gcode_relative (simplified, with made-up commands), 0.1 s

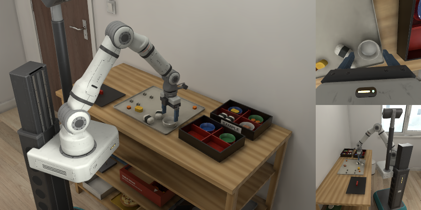R 339 416 63, 0 0 -100, 87 -50 0, 87. Base. Camera 911 -1049 1073, -34 78 -52, 92 40 0

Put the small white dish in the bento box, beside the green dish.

G91 G1 X0.3 Y-0.7 Z-1.3
